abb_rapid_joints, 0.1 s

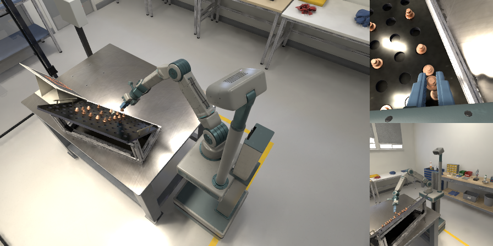R joints 16 47 18 94 63 26 134, 720 86 125, 47 54 -70, -8 -76 -64, 15. Torso joints 590. Base. Camera -199 626 1284, 35 -47 -81, -81 -59 -1
MoveAbsJ [16.2,46.9,18.2,93.6,63.1,26.3,133.5], vmax, fine, tool0;
g_MoveTo 14.6;
Set_torso [589.6];
Set_base [0.0,0.0,0.0];

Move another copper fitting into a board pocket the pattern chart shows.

MoveAbsJ [9.7,52.9,11.8,79.0,56.5,33.7,143.9], vmax, fine, tool0;
g_MoveTo 0.0;
